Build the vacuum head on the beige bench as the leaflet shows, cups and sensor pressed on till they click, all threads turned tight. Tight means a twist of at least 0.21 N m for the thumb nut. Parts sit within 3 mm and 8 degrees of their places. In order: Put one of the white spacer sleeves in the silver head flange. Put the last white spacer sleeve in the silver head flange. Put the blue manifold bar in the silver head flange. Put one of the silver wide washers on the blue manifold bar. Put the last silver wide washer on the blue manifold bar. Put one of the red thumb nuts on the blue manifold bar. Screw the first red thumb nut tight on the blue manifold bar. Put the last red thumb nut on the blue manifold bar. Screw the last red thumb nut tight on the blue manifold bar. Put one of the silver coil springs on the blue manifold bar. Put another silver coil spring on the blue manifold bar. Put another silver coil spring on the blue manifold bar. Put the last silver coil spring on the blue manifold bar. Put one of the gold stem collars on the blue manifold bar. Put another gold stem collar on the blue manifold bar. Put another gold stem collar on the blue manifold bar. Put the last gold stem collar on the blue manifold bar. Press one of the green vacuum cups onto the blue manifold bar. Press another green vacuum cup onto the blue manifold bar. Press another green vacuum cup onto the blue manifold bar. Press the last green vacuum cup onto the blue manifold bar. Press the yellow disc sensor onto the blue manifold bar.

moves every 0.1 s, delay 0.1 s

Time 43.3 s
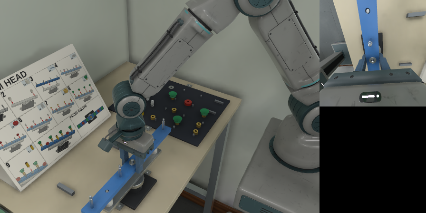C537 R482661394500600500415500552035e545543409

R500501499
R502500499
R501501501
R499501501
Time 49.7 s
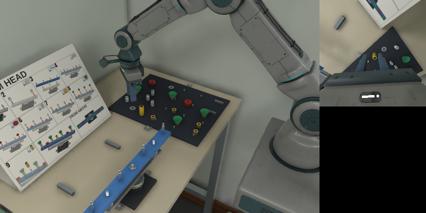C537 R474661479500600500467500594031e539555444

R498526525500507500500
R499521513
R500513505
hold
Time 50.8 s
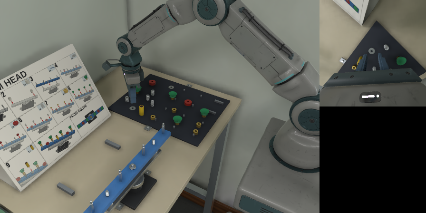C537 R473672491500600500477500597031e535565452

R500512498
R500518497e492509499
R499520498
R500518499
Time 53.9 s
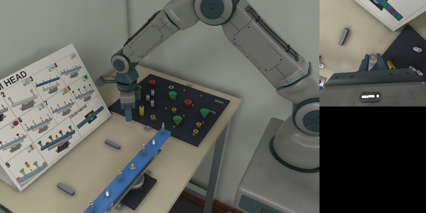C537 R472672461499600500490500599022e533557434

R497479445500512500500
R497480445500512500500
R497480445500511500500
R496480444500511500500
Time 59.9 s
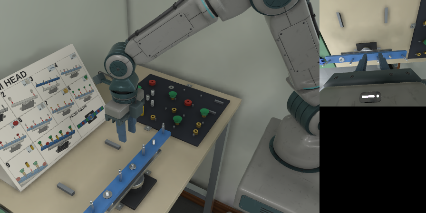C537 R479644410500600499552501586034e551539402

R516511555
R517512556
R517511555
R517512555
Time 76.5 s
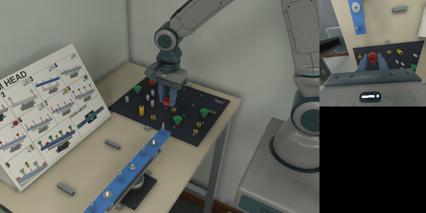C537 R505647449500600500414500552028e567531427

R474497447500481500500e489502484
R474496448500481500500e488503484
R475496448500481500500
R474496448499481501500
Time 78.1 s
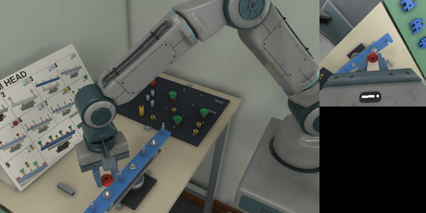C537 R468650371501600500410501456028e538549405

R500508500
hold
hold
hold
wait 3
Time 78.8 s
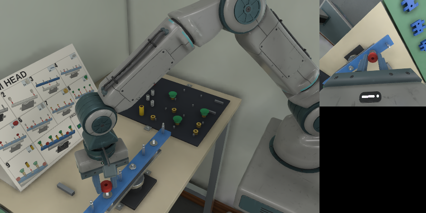C537 R468653371500600499410500456028e536551404

R500501500
R500503501
R500505501
R501505501e499501495
R501505500e499501495
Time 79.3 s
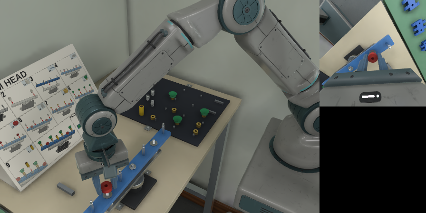C537 R468655371500600499410500456028e535551404

R500505499
R500506500
R500506501
R500505500
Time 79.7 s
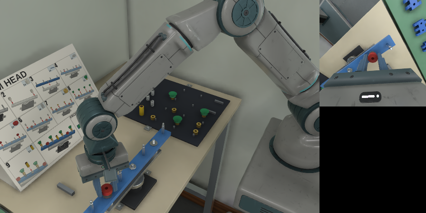C537 R468657371500600499410500456028e535552403

R500502501501500500500
hold
hold
R500501501500514500500
R500501501501531500500
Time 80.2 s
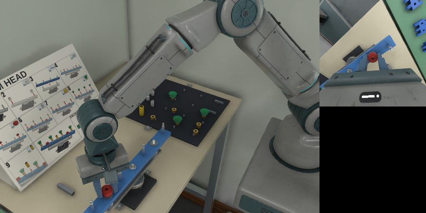C537 R468657371500600499410500456028e535552403

R500501501501548500500
R500501500501557500500
R500501500501563500500
R500501500501564500500
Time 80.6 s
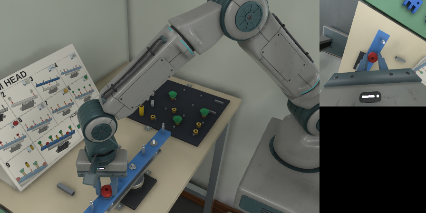C537 R468658371500600500401500511028e536551398

R500501500501565500500
R500501501501565500500
R500501501501565501500
R500501500501564501500
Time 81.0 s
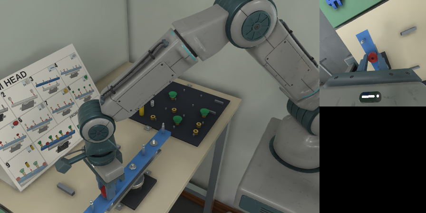C537 R468658371500600500445500584028e538551391

R500501500501564501500e506503477
R500501500501564501500
R500501500501564501500
R500501500501564500500
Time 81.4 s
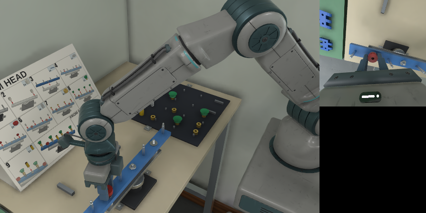C537 R468658371500600499530501596028e540552383

R500501501501564500500
R500501500501564500500
R500500500501564500500
R500500500501564500500e506509475
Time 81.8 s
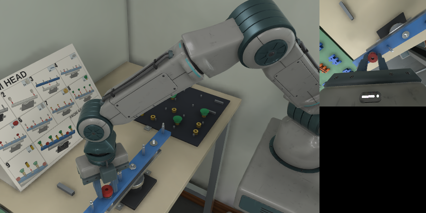C537 R468658371500600499593500538028e542554376

R500500500501564500500
R500500500501562500500
R500500500501554500500
R500500500501542500500
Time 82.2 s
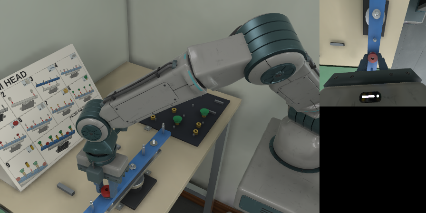C537 R468658371500600499588499453028e544557367

R500500500501525500500
hold
hold
hold
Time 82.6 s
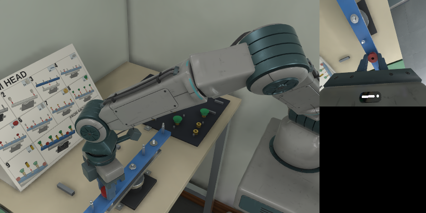C537 R468658371501600500563499422028e545559364

R500500500500486500510
R500500500500471500500
R500500501500455500500
R500500501500446500500
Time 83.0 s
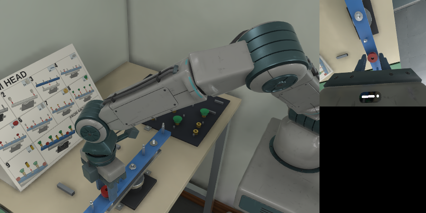C537 R468658371501600500576499435038e544558365

R500500501500441500500
R500500500499440499500
R501500500499440499500e496494517
R500500500499440499500
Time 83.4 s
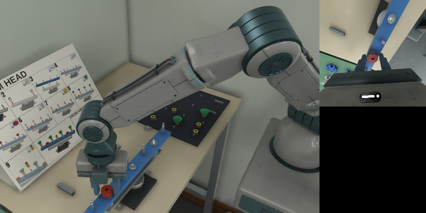C537 R468658371500600500600500507038e543555373

R501500500500440500500
R500500500500440500500
R500500500500440499500
R500500500499440499500
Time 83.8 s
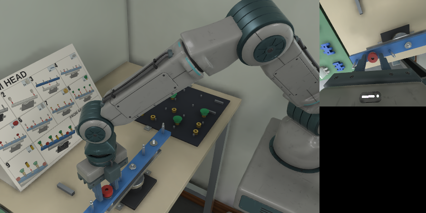C537 R468658371500600500562500578038e541553379

R500500500499440499500
R501500501499440500500
R500500500500439500500
R500500500500440500500e496499515
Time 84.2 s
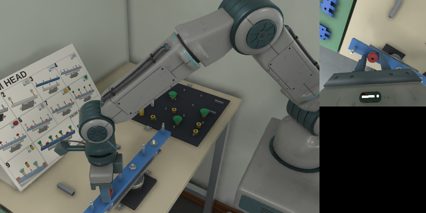C537 R468658371500600500484500599038e539551387

R500500500500440499500
R500500500500440499500
R500500501499440499500
R500500500499440500500
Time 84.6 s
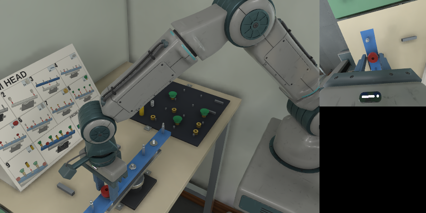C537 R468658371500600500416500554038e537551394

R500500500499440500500
R500500500500440500500
R500500500500440500500e495503515
R500500500500440500500
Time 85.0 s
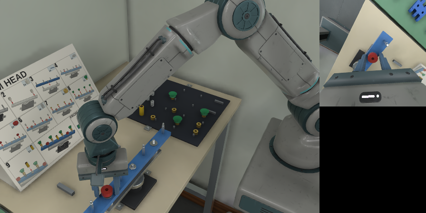C537 R468658371500600500403500474038e535552402

R501500500499440499500
R500500501499441499500
R500500501499449500500
R500500500500462500462
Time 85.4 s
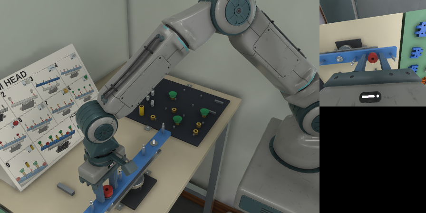C537 R468658371500600500454500411038e532554409

R501500500500491500500
R500500500500519500500
R500500500500543500500
R500500500500554500500
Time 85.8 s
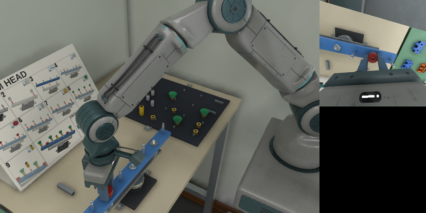C537 R468658371500600500472500404027e532555411

R500500500501560500500
R500500500501560500500e507494478
R500500500501560501500
R500500501501560500500
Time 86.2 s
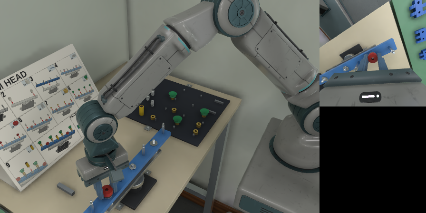C537 R468658371500600499412500452027e534553404

R500500501501560500500
R500500501501560500500
R500500501501560500500
R500500501501560500500
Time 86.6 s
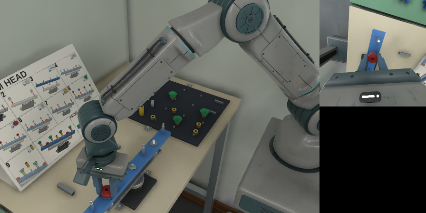C537 R468658371500600499405500532027e536551397

R501499501501561500500
R501499500501561500500
R501499500501560500500
R501499500501560500500e505503477
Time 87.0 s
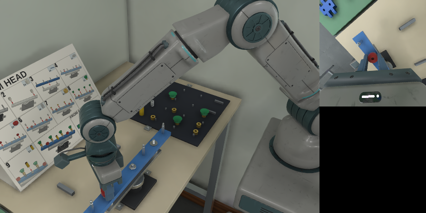C537 R468658371500600499461501592027e538551390

R501499500501560500500
R501499501501560500500
R501499500501560500500
R501499500501560500500
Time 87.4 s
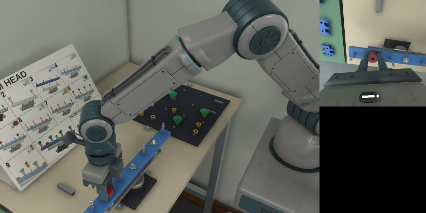C537 R468658371500600499541501591027e540552382

R501499500501560500500
R501499500501560500500
R501499500501560500500
R501499500501560500500
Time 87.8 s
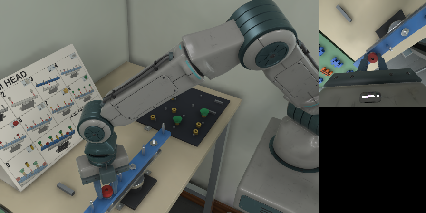C537 R468659371500600499595501531027e542554375

R501499500501560500500e505510478
R501499500501559500500
R500499500501551500500
R500498500501540500500
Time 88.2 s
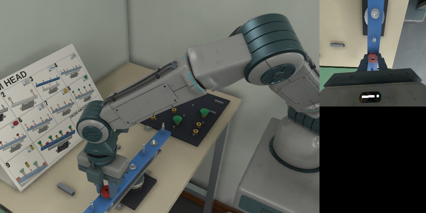C537 R468659371500600499587500451027e544557367

R500498500501523500500
hold
hold
R500498500500500500500
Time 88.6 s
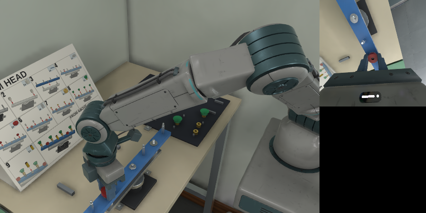C537 R468659371500600499563500422027e545559364

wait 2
R500498500500486500511
R500498500500471500500
R501499500500455499500
R501501501500446499500
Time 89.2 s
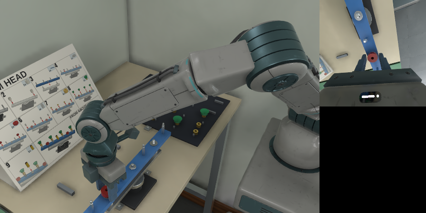C537 R468658371500600499576500435038e544558365

R500501501500441499500e496493516
R500500501500440499500
R500500500500440499500
R500500500499440499500
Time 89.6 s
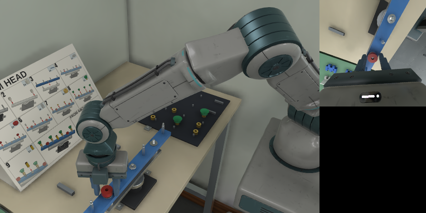C537 R468658371500600500600500507038e543555372

R501500501499440499500
R501500500499439500500
R500500500499440500500
R500500500500440499500
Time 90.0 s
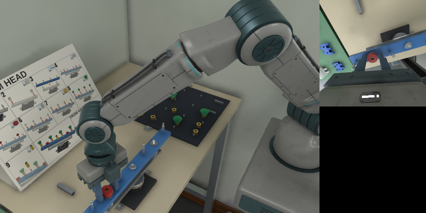C537 R468658371500600500562500579038e541553380

R500500501500440499500e495499515
R500500500499440499500
R500500500499440500500
R500500500499440500500
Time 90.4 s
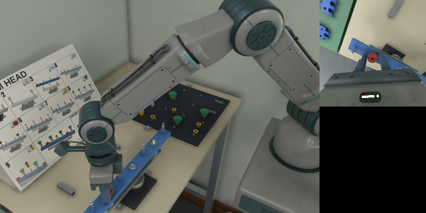C537 R468658371501600500484500599038e539552387

R500500500500440500500
R500500500500440499500
R500500500500440499500
R500500501499440500500
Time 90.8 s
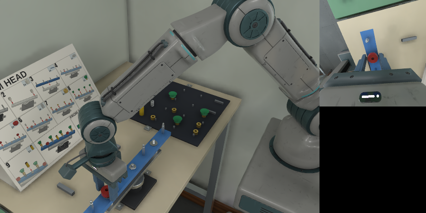C537 R468658371500600500416500554038e537552394

R500500500499440500500e496501516
R501500500499440500500
R500500500500440500500
R500500501500440500500
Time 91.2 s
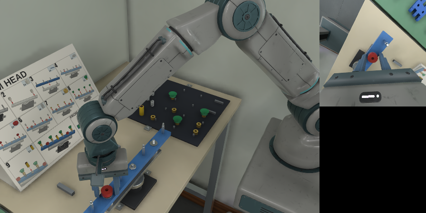C537 R468658371500600500403500474038e535552401

R500500500500440499500
R500500500499441499500
R500500500499449500500
R500500501499462500462
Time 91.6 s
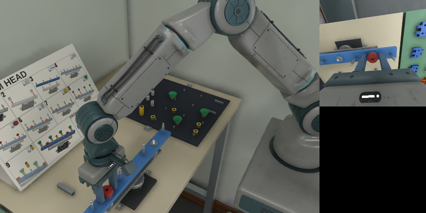C537 R468658371500600500454500411038e532554409

R501499500500491500500
R500500500500519500500
R500500500501542500500
R500500500501554500500e506494479
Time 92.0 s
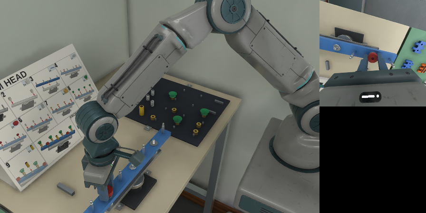C537 R468658371500600499472499404027e531555411

R500500500501560500500
R500500500501561500500
R500500500501560501500
R500500500501560500500
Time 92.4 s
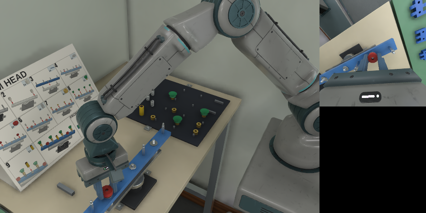C537 R468659371500600499413500452027e534553404

R500500500501560500500
R500500500501560500500
R500500500501560500500
R500500500501560500500
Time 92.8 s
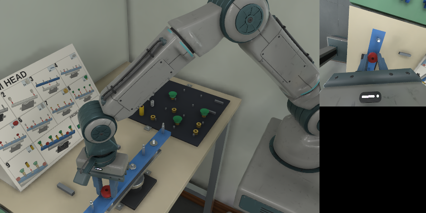C537 R468659371500600499405500532027e536552397

R500499500501560500500
R500499500502560500500e506501477
R500499500502560500500
R500499500502560500500
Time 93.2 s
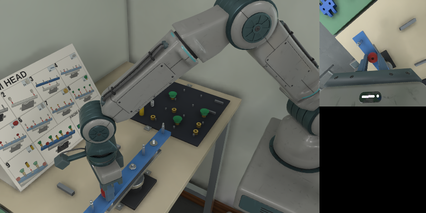C537 R468659371500600499460501592027e538551390

R500499500501561500500
R500499500501561500500
R500499501502560500500
R500499501502560500500
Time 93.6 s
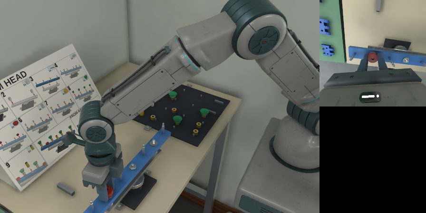C537 R468659371500600499541501591027e540552382

R500499501502560500500e506506477
R500499500502560500500
R500499500501560500500
R501499500501560500500
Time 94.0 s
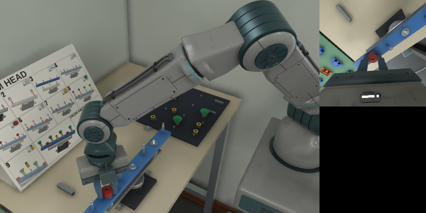C537 R468659371500600499595500531027e542554374

R501499500501560500500
R501499500501559500500
R501499500501551500500
R501498500501540500500
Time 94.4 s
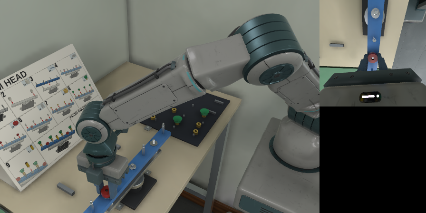C537 R468659371500600499587499451027e544557367

R501498500501523500500
R501498500501509500500
hold
hold
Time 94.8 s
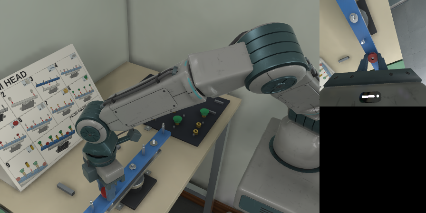C537 R468659371500600499563499422027e544559364

R501498501501486500511
R501498501501471500500e500497505
R500499501501455500500
R500501500500445500500
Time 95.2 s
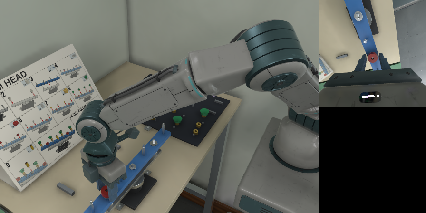C537 R468658371500600499576499435038e544558365

R500501501500440499500
R501500501500440499500
R500500500500440499500
R500500500499440499500
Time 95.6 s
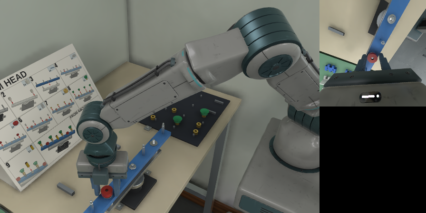C537 R468659371500600500600500507038e543555372

R500500500499440499500
R500500500499440500500e496495516
R500500500499440500500
R500500500500440499500
